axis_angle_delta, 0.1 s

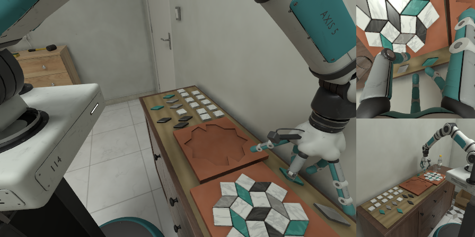R 686 20 932, -3 1 -100, 83 56 -2, 48, tips 0 -32 146, 110 -36 132, 18 26 146, -18 26 146, -110 -36 132. Base. Camera 381 -255 1315, 0 82 -57, 100 -5 -6

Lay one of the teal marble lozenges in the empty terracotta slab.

position: 1.9 2.1 -2.8; rotation: 0.02 -0.08 -1.00 5.0; gripper: 5.0; thumb: 0.0 -0.1 0.1; index: 0.3 -0.1 -0.3; middle: 0.1 0.0 0.1; ring: -0.1 0.0 0.1; little: -0.3 -0.1 -0.3
base: 0.0 0.0 0.0
